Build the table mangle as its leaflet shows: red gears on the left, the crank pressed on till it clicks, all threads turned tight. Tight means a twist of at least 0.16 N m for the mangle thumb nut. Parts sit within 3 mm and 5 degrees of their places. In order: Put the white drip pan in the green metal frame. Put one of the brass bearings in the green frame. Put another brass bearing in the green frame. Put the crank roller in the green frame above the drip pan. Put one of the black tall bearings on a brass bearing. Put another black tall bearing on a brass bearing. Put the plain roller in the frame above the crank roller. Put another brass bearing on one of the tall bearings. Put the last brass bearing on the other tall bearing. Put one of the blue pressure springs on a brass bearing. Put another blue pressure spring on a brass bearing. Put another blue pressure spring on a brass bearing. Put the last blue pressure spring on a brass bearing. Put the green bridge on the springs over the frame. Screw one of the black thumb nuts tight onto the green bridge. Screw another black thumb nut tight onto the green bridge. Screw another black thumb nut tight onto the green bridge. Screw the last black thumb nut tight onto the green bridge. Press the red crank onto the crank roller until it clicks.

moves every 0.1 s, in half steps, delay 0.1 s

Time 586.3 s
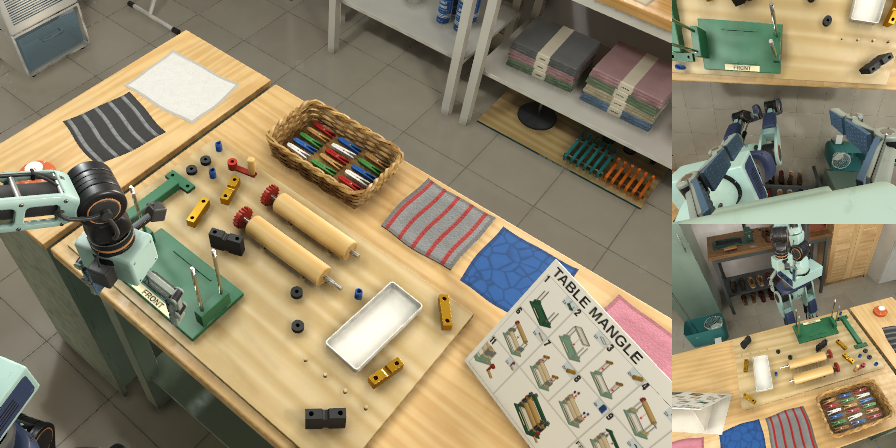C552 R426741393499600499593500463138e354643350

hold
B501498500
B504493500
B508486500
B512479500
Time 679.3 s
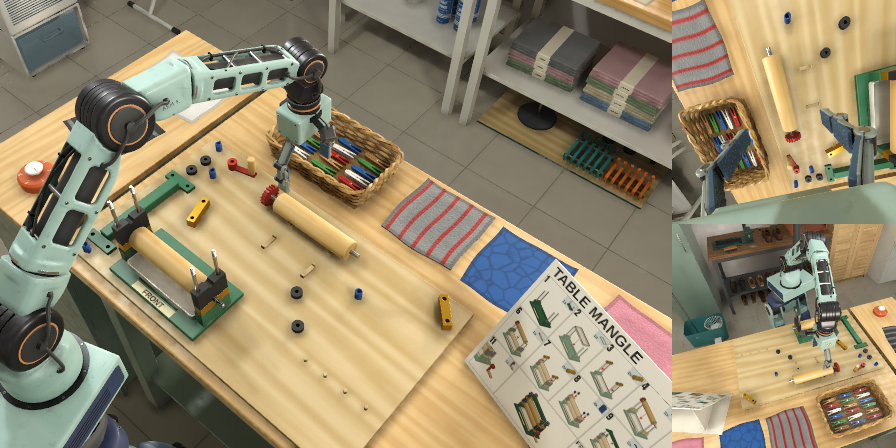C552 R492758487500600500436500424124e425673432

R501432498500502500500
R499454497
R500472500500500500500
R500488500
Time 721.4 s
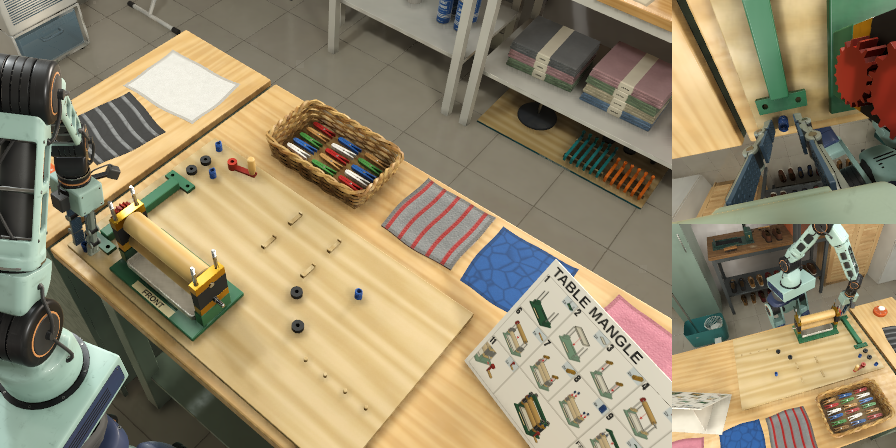C552 R371803467489598485580500440035e396660431

hold
hold
R502498501500500500475
hold
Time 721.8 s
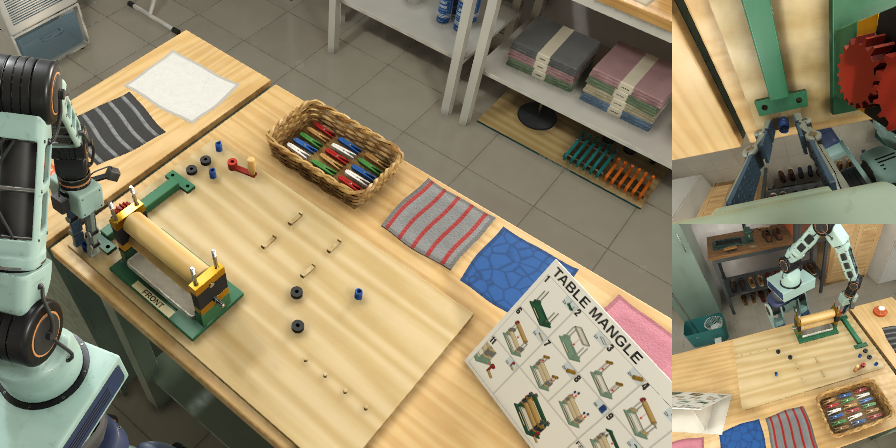C552 R371804467489598485580500440033e396661432

R500500500
hold
hold
hold
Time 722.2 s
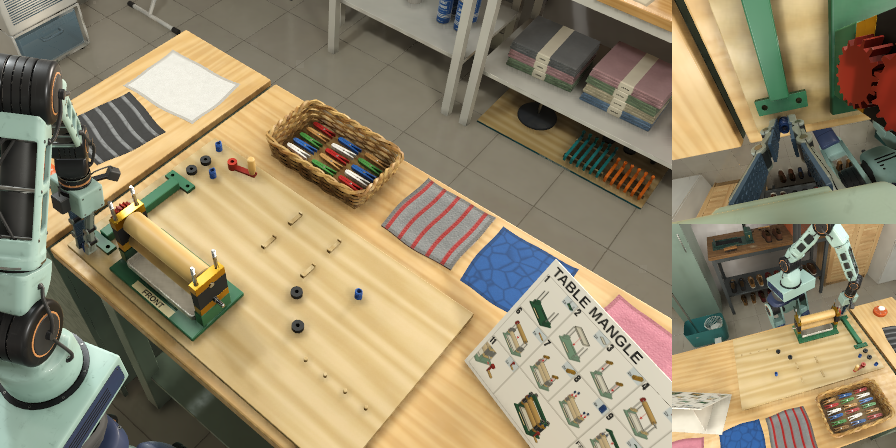C552 R371804467489598485580500440016e396661432

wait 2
R500482500
R500458500
R501430498
R503408499
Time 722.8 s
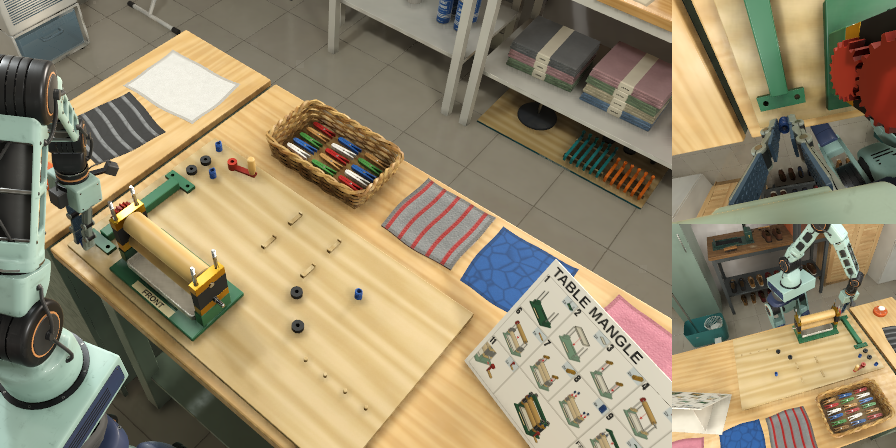C552 R371797467489598485580500440016e395658429

R508398498
R511396497
R520394498498502499500
R527396498
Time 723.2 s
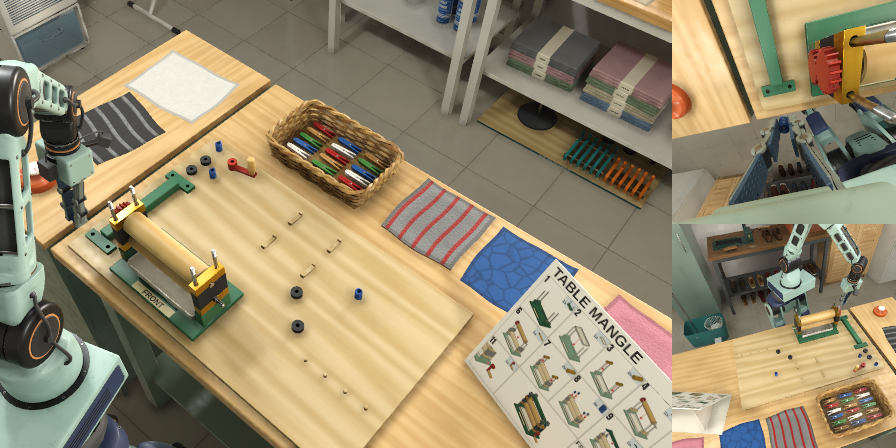C552 R374772467489598486580500440016e393647409

R538400495498502499500
R550408495498504499500
R564422494499504502500
R571442494499504502500
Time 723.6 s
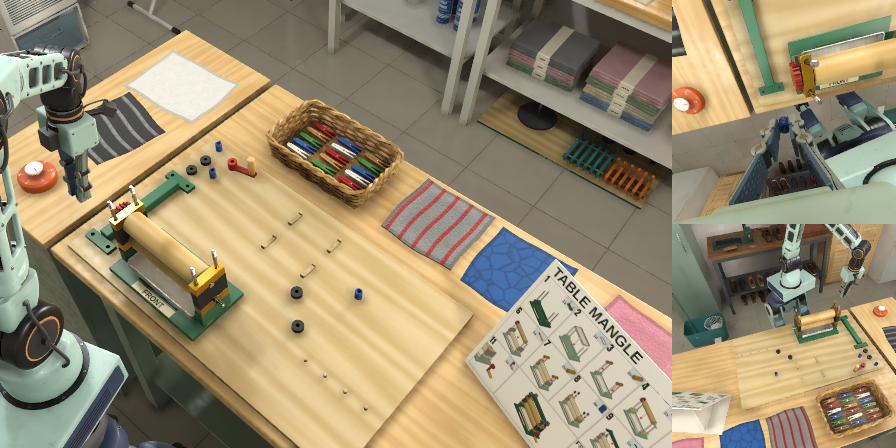C552 R382754466489598486579500438016e391644399

R569466495498504499500
R561484495498504499500
R544496496498504499500
R530500497
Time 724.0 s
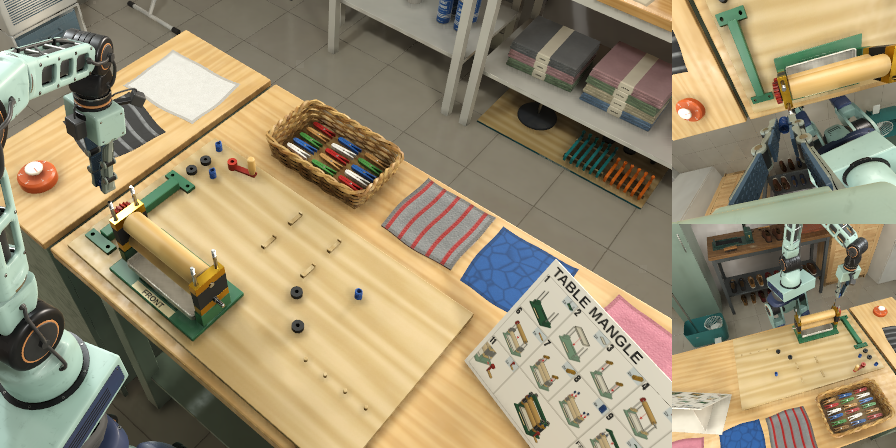C552 R397747465487598486576501436016e392643395

R514502499
hold
hold
hold
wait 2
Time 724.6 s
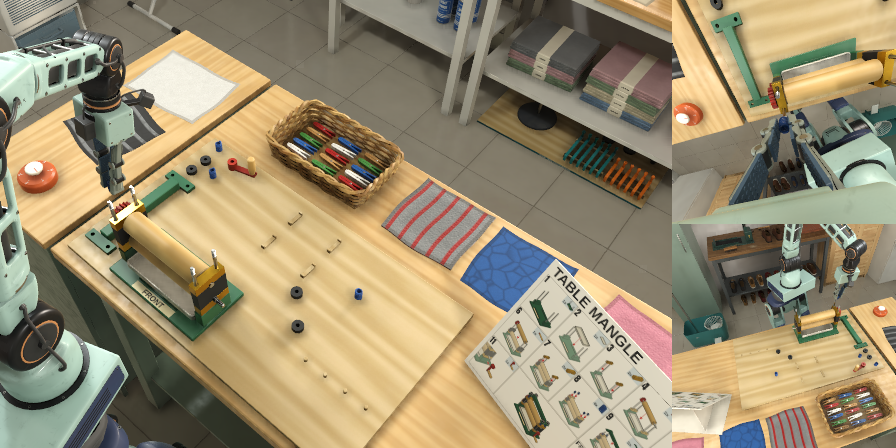C552 R399748465488598485576500435016e393643395

hold
R498502499
R496504495
R494506494
R494506494
R494506494
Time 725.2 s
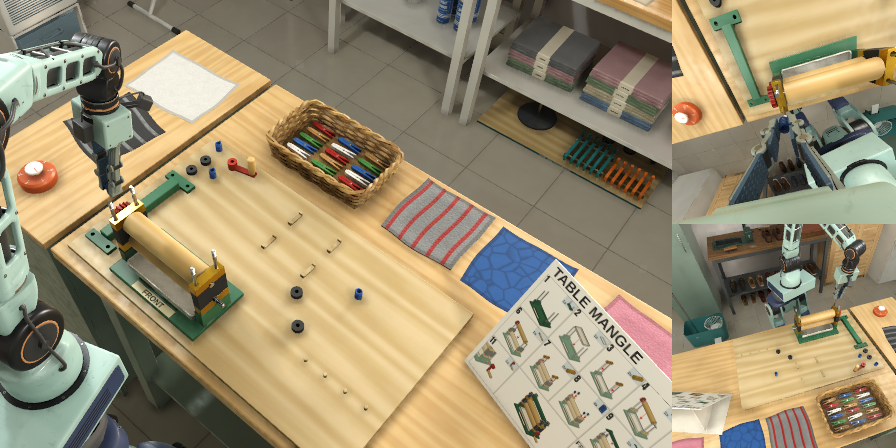C552 R398749464488598485576500435016e392643395

R494506494499500502500
R495506492
R495508492
R496508495
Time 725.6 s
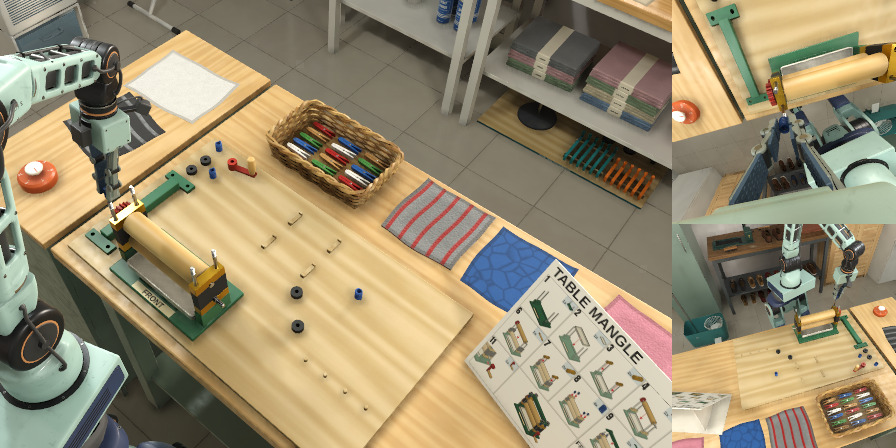C552 R396750462487598485576500435016e392643394

R497508498
R498510499
R498512499
R500510500
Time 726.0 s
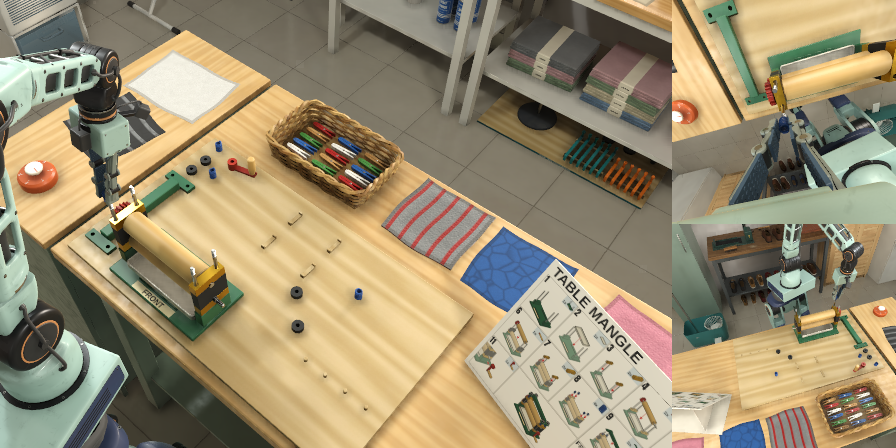C552 R396752462487598485576500435016e392643395

R500510500
R500512500
R500512500
R500510500
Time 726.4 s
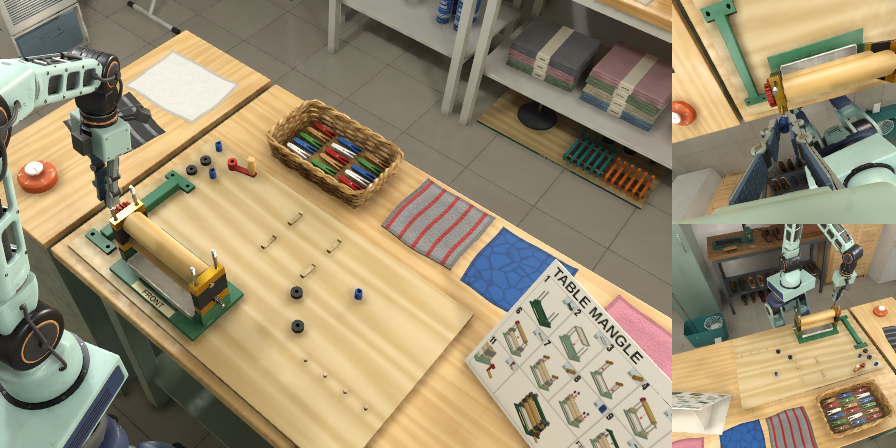C552 R396755462487598485576500435016e392643395

R500510500
R500510500
R500508500
R500506500
